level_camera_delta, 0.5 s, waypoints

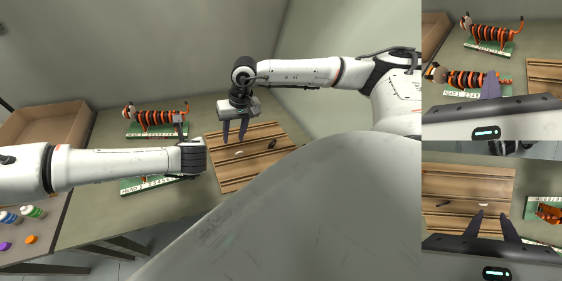R 85 451 400, 0 100 1, -99 0 -17, 48. L -130 447 345, -35 70 62, 87 0 49, 0. Base. Head -38 49. Camera 588, 0 76 65, 100 0 0

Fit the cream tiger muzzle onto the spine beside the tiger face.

R537561498499490499500 L499505499499500499500 B500500500
